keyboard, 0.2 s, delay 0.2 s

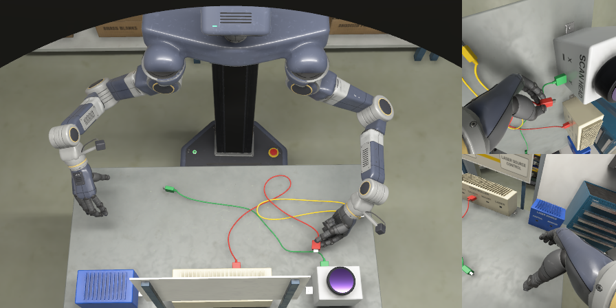R -392 1717 607, 37 93 0, -1 0 -100, 96, tips 15 -12 123, 21 106 124, 4 106 125, -13 107 122, -28 104 102. L 277 1785 479, -87 22 -44, -26 -96 4, 7, tips 15 -35 125, 24 -58 126, 6 -56 125, -10 -42 56, -22 -42 51. Base. Camera 1866, 0 92 40, 100 0 0

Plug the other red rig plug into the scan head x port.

L> d28 f5 s7 i2 q2 j5 x7
